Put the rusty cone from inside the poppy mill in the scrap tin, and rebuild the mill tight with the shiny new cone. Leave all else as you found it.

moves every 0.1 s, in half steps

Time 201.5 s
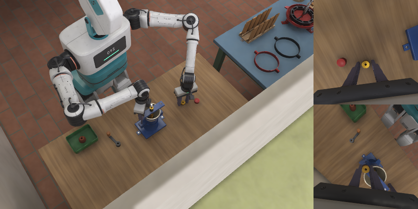C560 R494840423500600500530500595027e426774390 L556888471500600500408500461044e557783536

R500502500500616500500e497482503
R500502500500618500500
R500502500500618500500
R500502500500616500500
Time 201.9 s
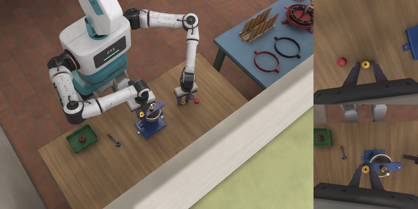C560 R494840423501600500593500536027e426771391 L556888471500600500408500461044e557783536

R500502500500616500500e500480506
R500502500500618500500
R500502500500618500500
R501502501500618500500
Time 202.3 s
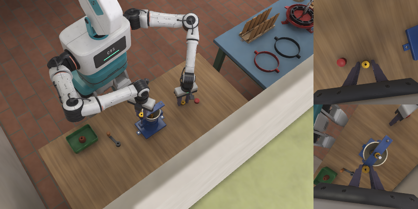C560 R494840423500600500587500450027e426767392 L556888471500600500408500461044e557783536

R503502500500618500500
R503502500501618499500e497480506
R503502500501618499500
R501502499500616500500
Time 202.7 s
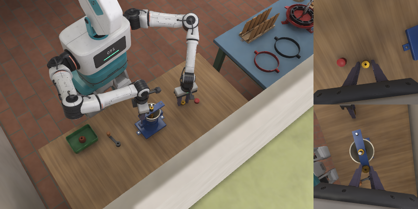C560 R494840423500600500515500401027e426763393 L556888471500600500408500461044e557783536

R501500499500616500500
R501500499500618500500
R501500499500618500500e500474511
R501500499500618500500
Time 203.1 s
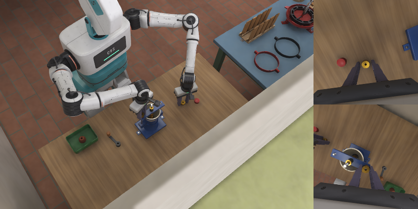C560 R494840424500600501432500427027e426759395 L556888471500600500408500461044e557783536

R501500499499618499500
R501500499499616499500
R501500499500616500500
R501500499500618500500e504470518
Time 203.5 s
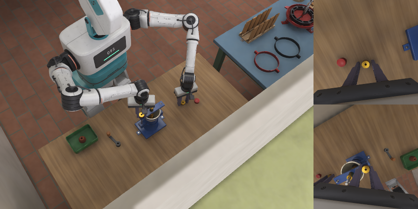C560 R494840424500600500400500507027e426754397 L556888471500600500408500461044e557783536

R501500499500610500512
R501500499500568500500
hold
R501500499499504501500
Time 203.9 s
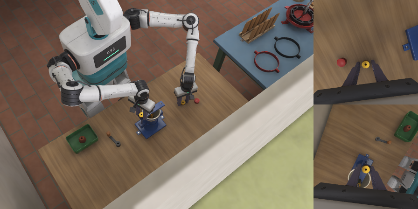C560 R494840423501600500417500556039e426750400 L556888471500600500408500461044e557783536

hold
hold
hold
R500502500500448500500
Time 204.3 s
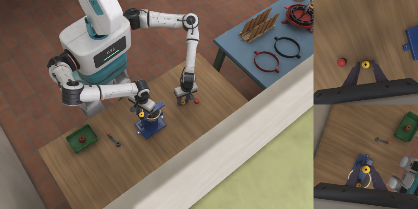C560 R494840423500600500418500557039e427750400 L556888471500600500408500461044e557783536

R500500500500400500500
R500500500501384499500
R499500501500382500500
R500500500500382500500
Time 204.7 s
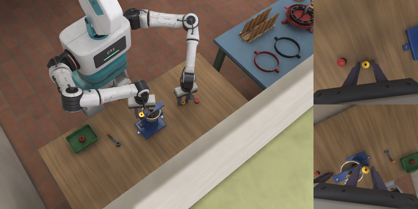C560 R494840423500600500402500478039e426756396 L556888471500600500408500461044e557783536

R500500500500384500500e500520492
R500500500500384500500
R500500500500382500500
R500500500500382500500
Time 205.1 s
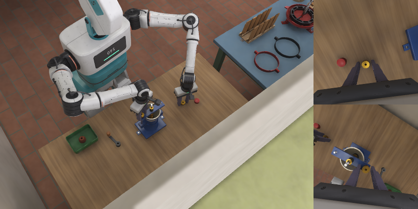C560 R494840423500600500456500410039e426761394 L556888471500600500408500461044e557783536

R500502500500384500500e497516492
R500500500500384500500
R500500500500382500500
R500500500500382500500
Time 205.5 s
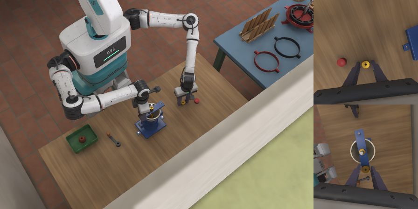C560 R494840423500600500543500410039e426765392 L556888471500600500408500461044e557783536

R500500500500384500500
R500500500500384500500e503514497
R500500500500382500500
R500500500500382500500
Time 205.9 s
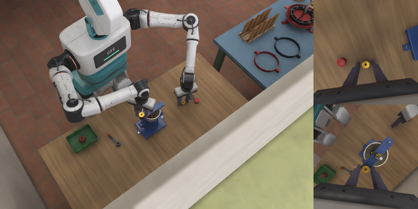C560 R494840423500600500597500477039e426769391 L556888471500600500408500461044e557783536

R500502500500384500500
R500502500500384500500e501508499
R500500500500382500500
R500498500499382501500
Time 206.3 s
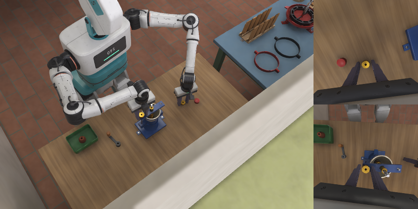C560 R494840423501600500579499561039e426772390 L556888471500600500408500461044e557783536

R500500500499382501500
R501500501500382500500
R500500500500392500461
R500500500500434500500e500500500
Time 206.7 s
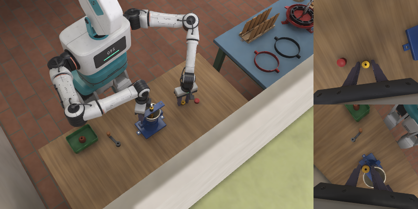C560 R494840423500600500504500600039e427775390 L556888471500600500408500461044e557783536

R500500500500476500500
R500500500
hold
hold
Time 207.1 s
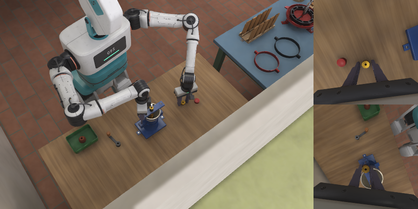C560 R494840423500600500493500600027e426774390 L556888471500600500408500461044e557783536

R500502500500510500500
R500502500500550500500
R500502500500594500500
R500502500500614500500
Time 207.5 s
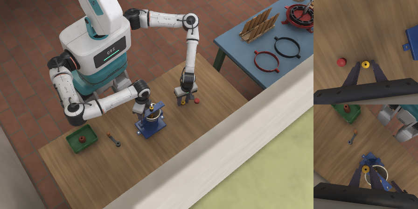C560 R494840423500600500541500591027e426774390 L556888471500600500408500461044e557783536

R500502500500616500500e496484501
R500502500500616500500
R500502500500618500500
R500502500500618500500
